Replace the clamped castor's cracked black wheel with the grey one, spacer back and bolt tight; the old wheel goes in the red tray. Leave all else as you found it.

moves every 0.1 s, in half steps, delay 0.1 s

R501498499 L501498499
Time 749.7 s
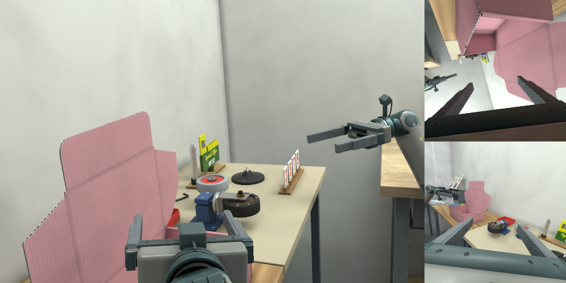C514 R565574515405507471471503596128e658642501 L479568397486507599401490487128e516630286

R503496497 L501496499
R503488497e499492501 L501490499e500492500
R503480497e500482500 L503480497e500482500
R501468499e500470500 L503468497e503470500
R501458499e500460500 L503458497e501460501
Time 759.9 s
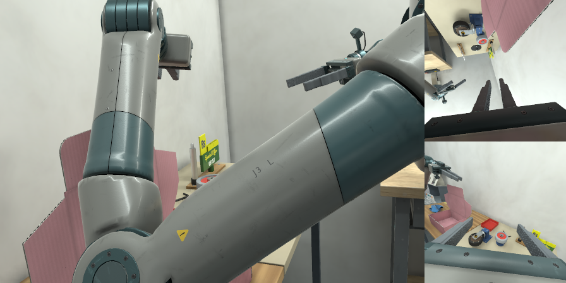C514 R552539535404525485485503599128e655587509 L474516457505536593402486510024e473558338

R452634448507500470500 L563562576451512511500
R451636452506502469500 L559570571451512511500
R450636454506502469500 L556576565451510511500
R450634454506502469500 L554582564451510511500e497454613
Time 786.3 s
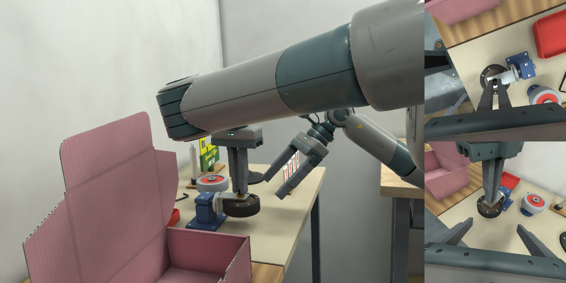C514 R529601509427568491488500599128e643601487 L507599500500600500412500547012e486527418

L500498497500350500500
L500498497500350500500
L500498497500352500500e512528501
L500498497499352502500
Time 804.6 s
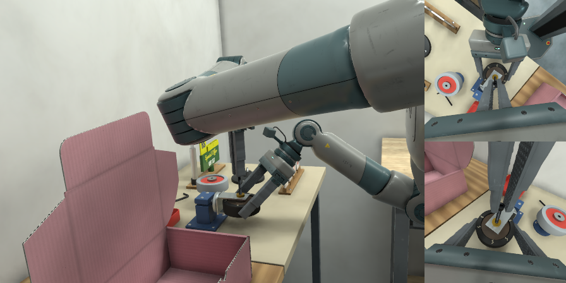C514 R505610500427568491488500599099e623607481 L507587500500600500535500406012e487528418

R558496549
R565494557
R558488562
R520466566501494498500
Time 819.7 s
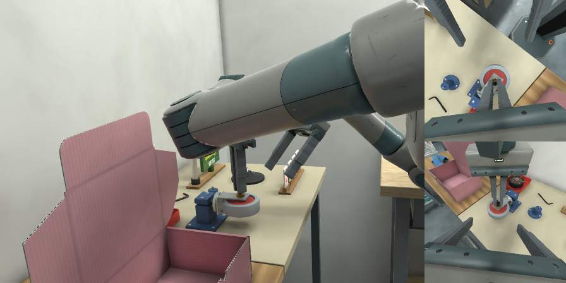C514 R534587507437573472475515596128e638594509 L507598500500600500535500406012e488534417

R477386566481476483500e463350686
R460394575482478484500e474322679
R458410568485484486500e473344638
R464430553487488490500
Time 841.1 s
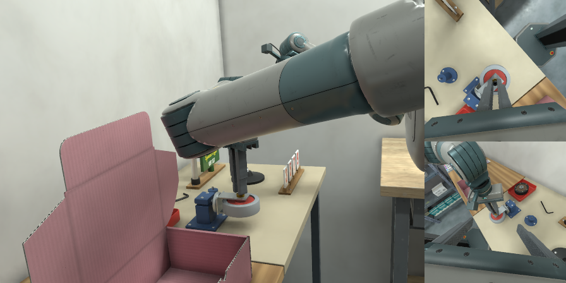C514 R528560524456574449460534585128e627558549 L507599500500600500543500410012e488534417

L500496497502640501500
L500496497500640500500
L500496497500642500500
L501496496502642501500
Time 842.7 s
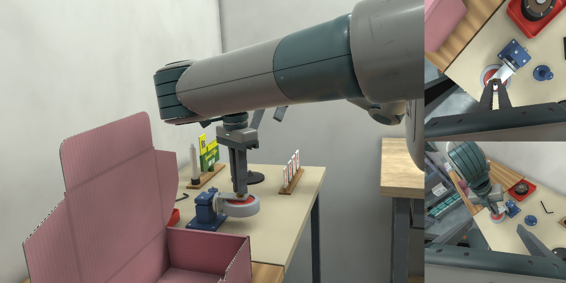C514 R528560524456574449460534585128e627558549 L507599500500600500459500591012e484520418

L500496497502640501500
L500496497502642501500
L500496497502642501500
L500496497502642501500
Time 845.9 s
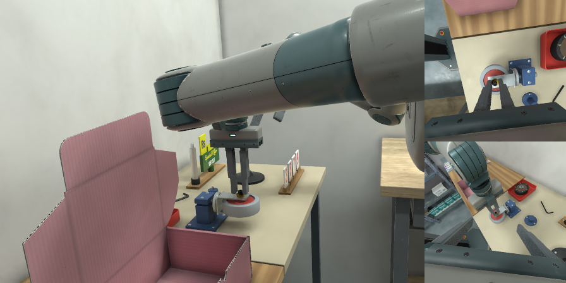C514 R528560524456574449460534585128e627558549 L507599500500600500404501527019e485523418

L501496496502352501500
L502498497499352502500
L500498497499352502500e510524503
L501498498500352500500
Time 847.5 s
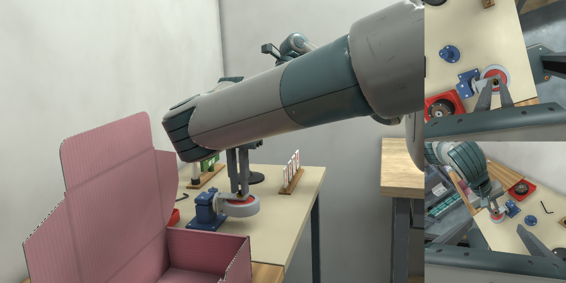C514 R528560524456574449460534585128e627558549 L507599500500600500584500446019e488535416

hold
L501498498500546500481
L501498498500592500500e501486506
L501498498500630500500
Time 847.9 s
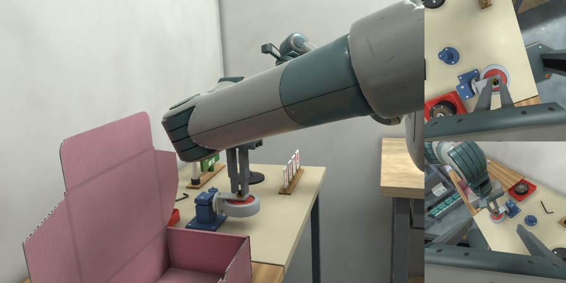C514 R528560524456574449460534585128e627558549 L507599500500600500577500437012e488535416

L501498498502644501500
L501498498502648501500
L501498498502648501500
L502498497500648500500
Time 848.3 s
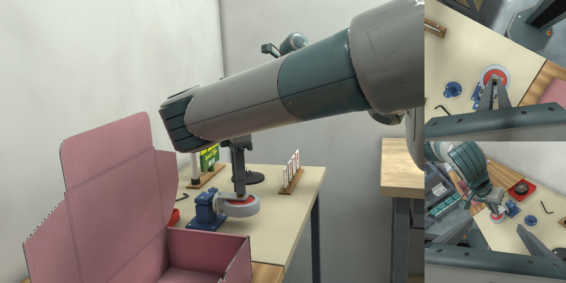C514 R528560524456574449460534585128e627558549 L507599500500600500509500400012e487532417

L502498497500648500500
L502498497500648500500
L501498496500648500500
L501498496500648500500
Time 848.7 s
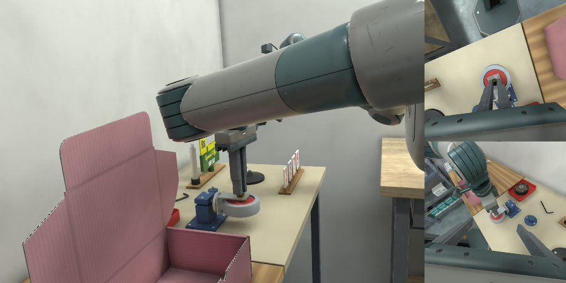C514 R528560524456574449460534585128e627558549 L507599500500600500433500426012e486527417

L501498496500650500500
L501498496500650500500
L501498496500648500500
L501498496500648500500
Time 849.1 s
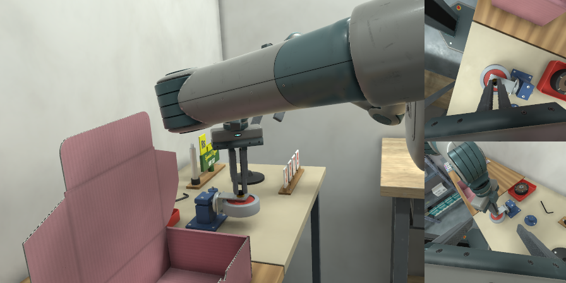C514 R528560524456574449460534585128e627558549 L507600500500600500400500500012e485524418

L501498496500648500500
L501498496500648500500
L499498494500648500500e502494504
L498498496500648500500
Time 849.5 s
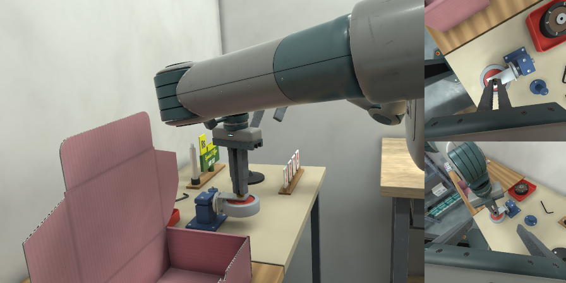C514 R528560524456574449460534585128e627558549 L507600500500600500433500574012e485521418

L498498496500648500500
L498498496500648500500
L498498496500648500500
L498498496502650501500
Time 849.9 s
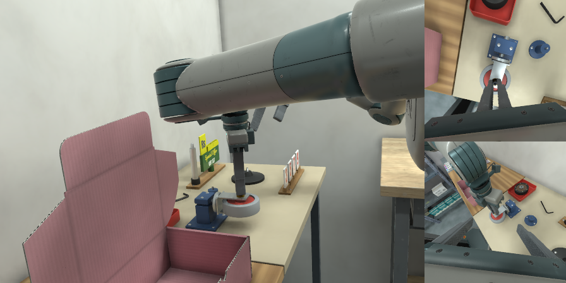C514 R528560524456574449460534585128e627558549 L508600500501600500509500600012e484520418

L500498497502650501500
L500498497502648501500
L500496497502648501500
L498496499502648501500
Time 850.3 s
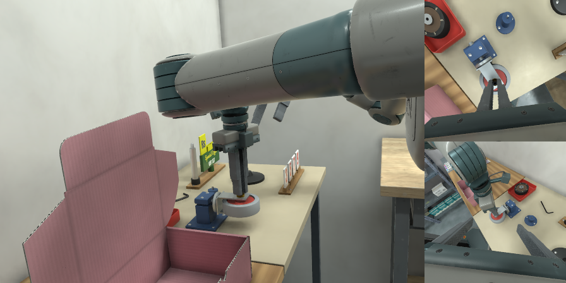C514 R528560524456574449460534585128e627558549 L507600500501600500580499560012e484518419

L498496499502642501500
L500496497502602501500
L500496497502558501500
hold
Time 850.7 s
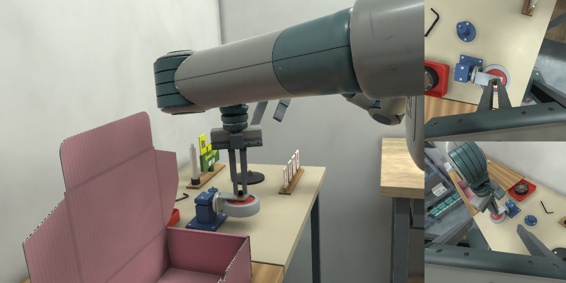C514 R528560524456574449460534585128e627558549 L507600500501600500600499498012e484516419

hold
hold
hold
L501496498500454500510
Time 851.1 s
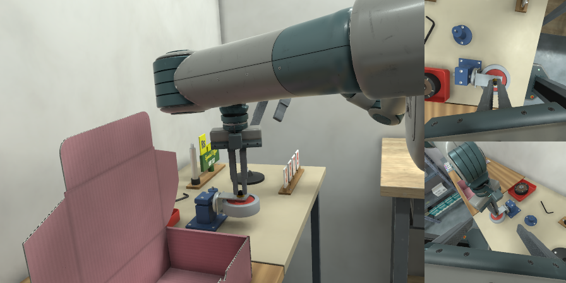C514 R528560524456574449460534585128e627558549 L507600500501600500599499488012e484516419

L501496498499408502508
L501498498499370502500
L502500497500356500500
L502498497500352500500e503518500
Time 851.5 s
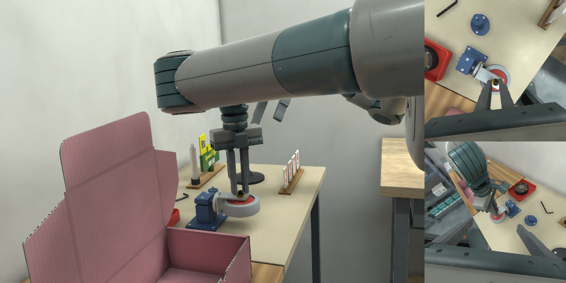C514 R528560524456574449460534585128e627558549 L507600500500600500593500536020e484516419

L501498496500352500500
L501498496500352500500
L500498497500352500500
L501498498500352500500
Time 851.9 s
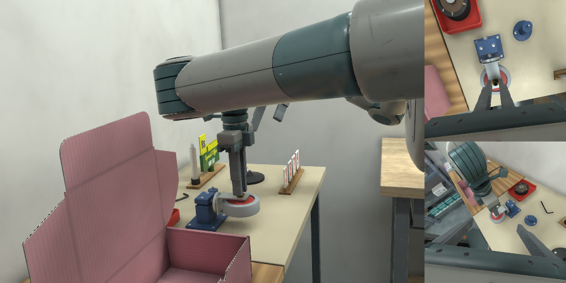C514 R528560524456574449460534585128e627558549 L507600500500600500537500593020e484519419

L501498498500352500500
L502498497500352500500
L502498497500350500500
L501498496500350500500
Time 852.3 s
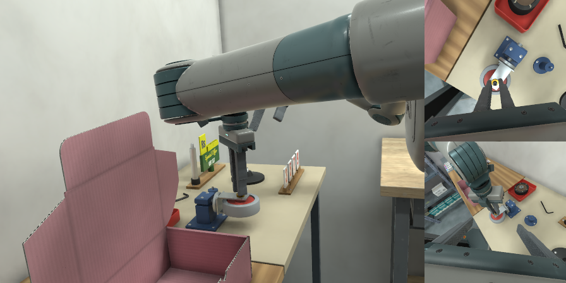C514 R528560524456574449460534585128e627558549 L507600500500600500456500590020e485520418

L501498496500352500500
L500498497500352500500e506520502
L502498497499352502500
L502498497499352502500
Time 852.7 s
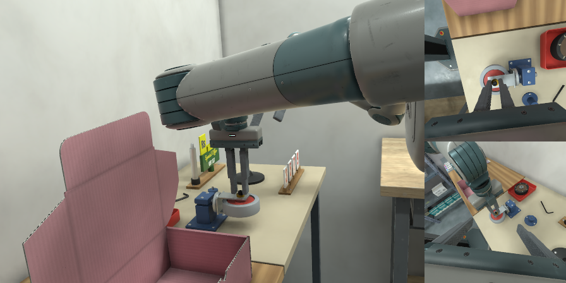C514 R528560524456574449460534585128e627558549 L507600500501600500404501528020e485522418

L501498498500352503500
L501498498502352501500
L501498496500350500500
L501498496500350500500
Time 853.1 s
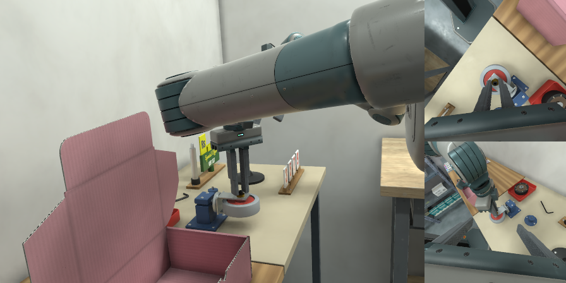C514 R528560524456574449460534585128e627558549 L507600500500600500415500448020e485525418

L501498496500352500500e508528499
L502498497500352500500
L502498497500352500500
L501498498500352500500
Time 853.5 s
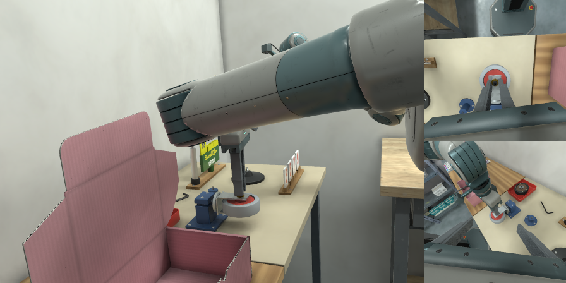C514 R528560524456574449460534585128e627558549 L507600500501600500481500402020e486529417

L500498497499352502500
L501498498499352502500
L502498497499358502500
L502498497500398500500
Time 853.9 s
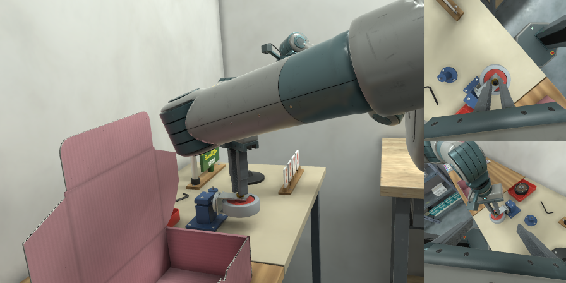C514 R528560524456574449460534585128e627558549 L507600500500600500560500420020e487533417

L501498496500442500500
hold
hold
hold
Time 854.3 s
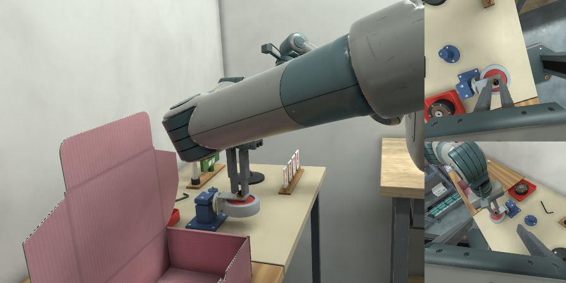C514 R528560524456574449460534585128e627558549 L507600500500600500584500445020e488535417

hold
L502498497500546500480
L502498497500592500500
L501498498502630501500
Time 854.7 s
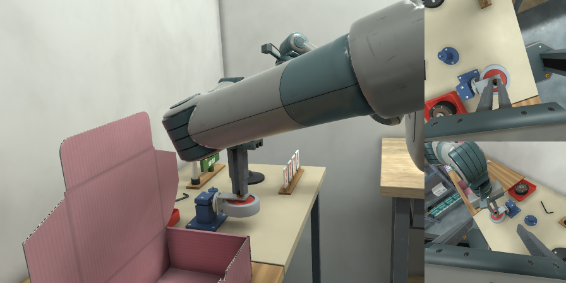C514 R528560524456574449460534585128e627558549 L507600500500600500577500437012e488535417

L501498498500644500500
L501498498500648500500
L501498498500648500500
L502498497500648500500
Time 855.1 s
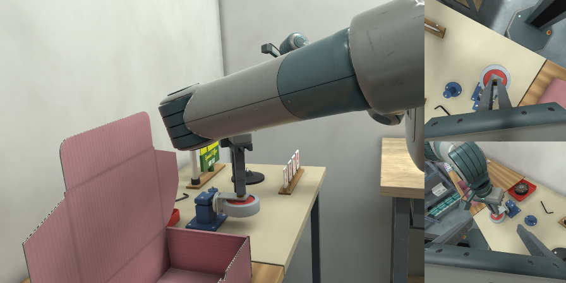C514 R528560524456574449460534585128e627558549 L507600500500600500509500400012e487531417

L502498497500648500500
L501498496501648498500
L501498496501648498500
L501498496500648500500
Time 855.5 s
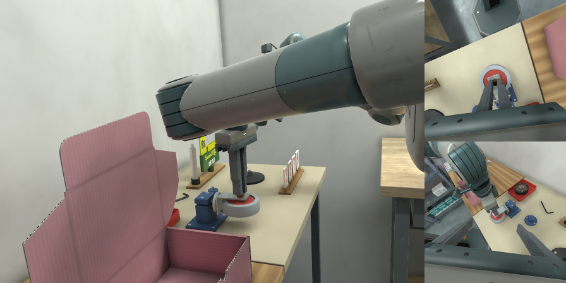C514 R528560524456574449460534585128e627558549 L507600500500600500433500426012e486527418

L501498496500648500500
L501498496500648500500
L501498496500648500500
L501498496500650500500
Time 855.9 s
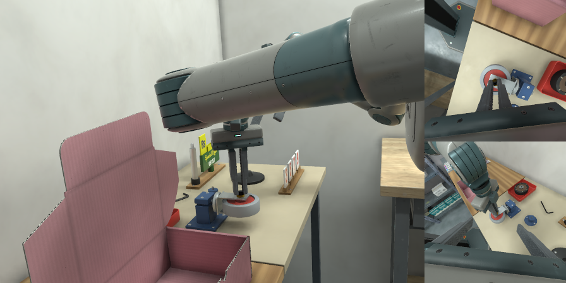C514 R528560524456574449460534585128e627558549 L507600500500600500400500500012e485523418

L501498496500650500500
L501498496500648500500e504494505
L500498497500648500500
L498498496500648500500
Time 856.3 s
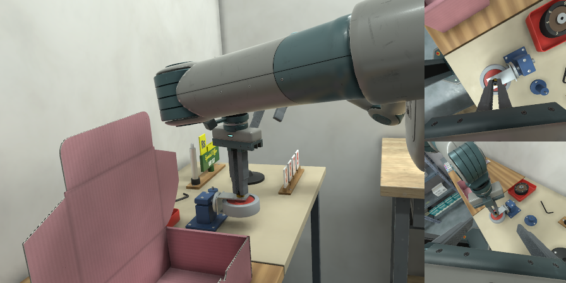C514 R528560524456574449460534585128e627558549 L507600500500600500433500574012e485521418

L498498496500648500500
L498496496500648500500
L498496496502648501500
L500496497502648501500
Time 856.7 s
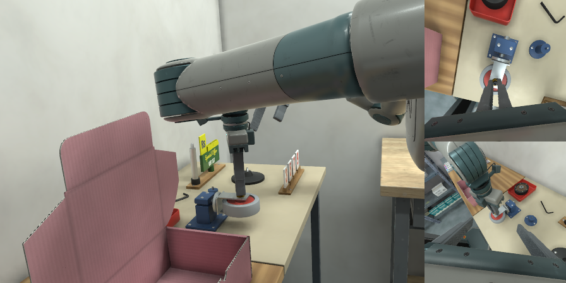C514 R528560524456574449460534585128e627558549 L507600500501600500509500600012e485520418

L500496497502648501500
L500496497502650501500
L501498496499650502500
L501498496499650502500
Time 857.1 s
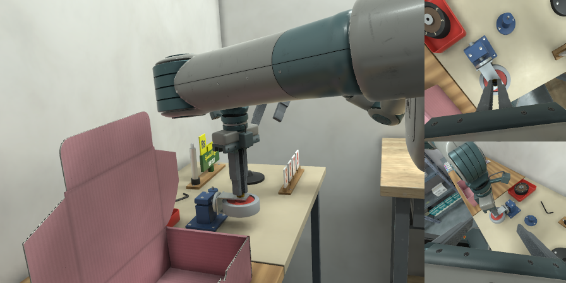C514 R528560524456574449460534585128e627558549 L507600500500600501580499560012e484518418

L501498496499642502500
L500498497500602500500
L500498497500558500500
hold
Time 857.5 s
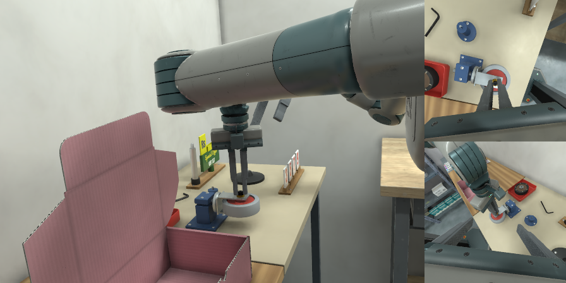C514 R528560524456574449460534585128e627558549 L507600500500600500600500494013e484516419

hold
hold
hold
R480510503503498500460 L500488497502502501532
R457524510507496500460 L500476497
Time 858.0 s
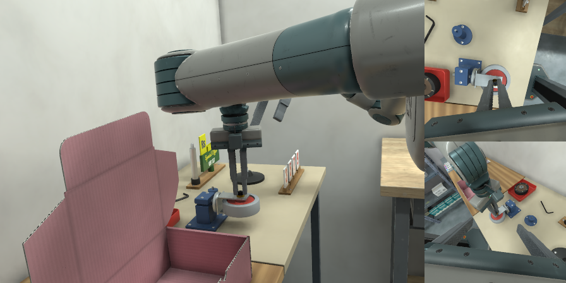C514 R528560524456574449460534585128e627558549 L507600500500600500599500488012e485516419

R424542520513494500460 L502460494
R404554527516492499460 L504452488506500502500
R390562532517490501460e392514496 L507442475516500505500
R384566532520490500475e386516491 L512434459528498509500
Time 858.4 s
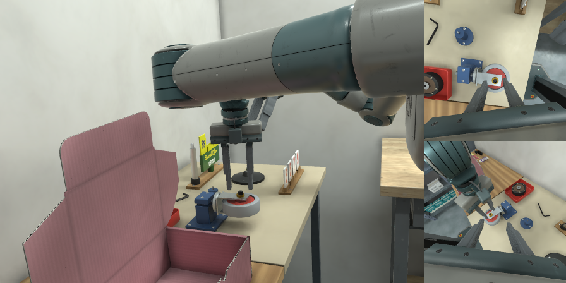C514 R518566527458577452458530585051e618559550 L507595500500600501599501487044e483513418

R382566533520490500500e385516485 L518430443537500511500e432466411
R382566533520490500500e385510483 L521428436541500512500
R383566534522490501500e386504481 L522430431544500511500
R382566536522490501500e389500478 L524430433544500511500
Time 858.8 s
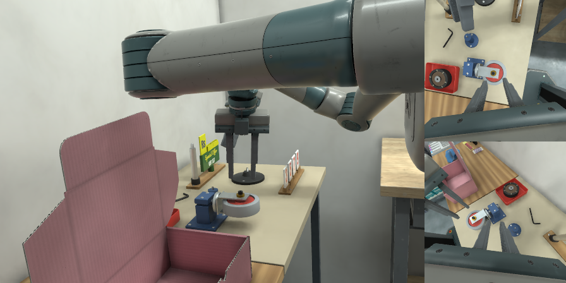C514 R499577533461581457452522585026e600561549 L509585492493598519599509489044e473507405

R382568536522490501500e388496475 L524430433544500511500
R382566536520492500500e386490471 L524428433544500511500
R382566536520492500500e384484467 L522428431545500514500
R382566536522490501500e384478464 L522430431543500513500
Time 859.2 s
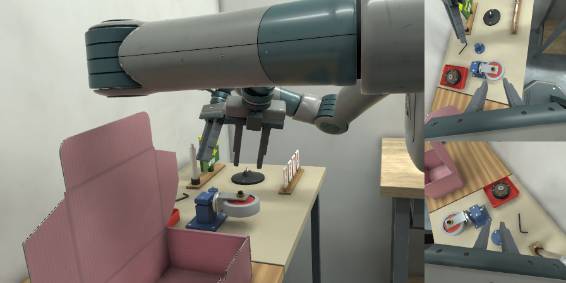C514 R480588539464585463447514584026e582561545 L512574482487589543598518492044e465504390

R382566536522490501500e379472460 L521440443537502511500
R385564535522490501500 L517454455530502507500
R401554530519494502500 L511472473
R426542524514496501500
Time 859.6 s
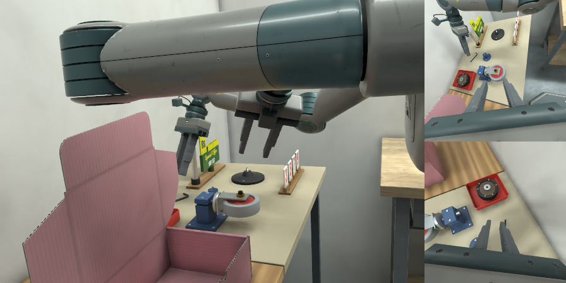C514 R461599545466589469442506581026e563556539 L515564472481577561597526497044e462505380

R456524514512498501500
hold
R496502502504500501500
hold
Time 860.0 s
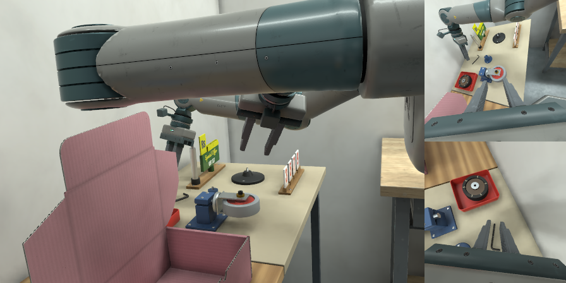C514 R451605548466591474440501580026e553552535 L516562471481574564596527497044e461505378

hold
hold
hold
R501518496
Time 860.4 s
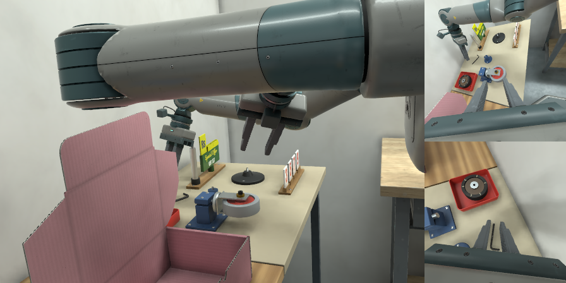C514 R451605549466591475440500580026e553552535 L516562471481575564596527497044e461505378

R501538496
R502564494
R502574494
R502570494
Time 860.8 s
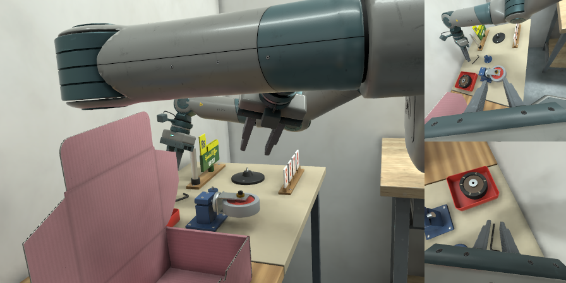C514 R450610548466591475440500580026e553554534 L516562471481575564596527497044e461505378

R502554497
R502536497
R502524497
hold
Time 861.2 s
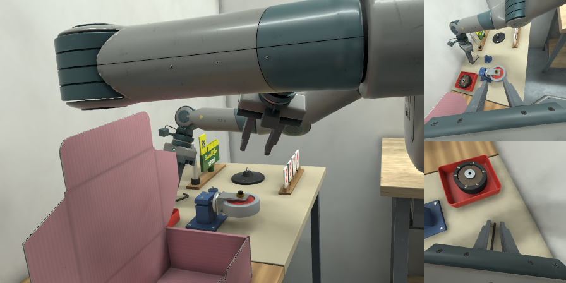C514 R450620548466591475440500580026e552556532 L516562471481575564596527497044e461505378

hold
hold
R502498497500500500474
hold
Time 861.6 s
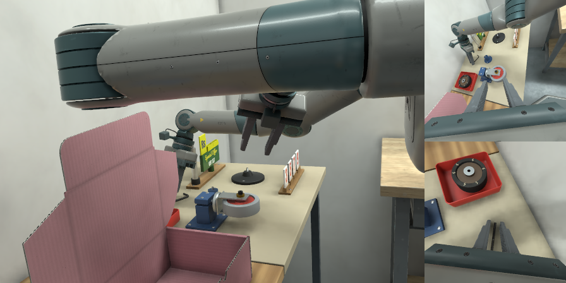C514 R450622548466591475440500580026e552557531 L516562471481575564596527497044e461505378

hold
hold
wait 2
R502476497
R502450497
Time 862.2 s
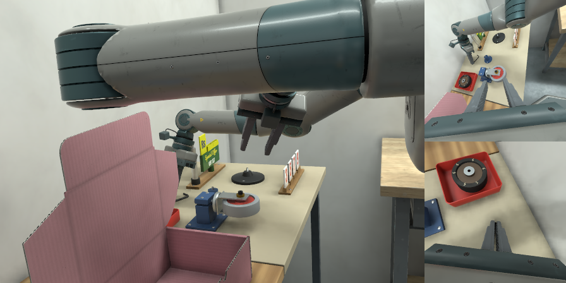C514 R451622548466591475440500580006e552557531 L516562471481575564596527497044e461505378

R503420500504500495500e490474510
R504402498509500489500 L502496497
R507398500517500478500
R510402503524500468500
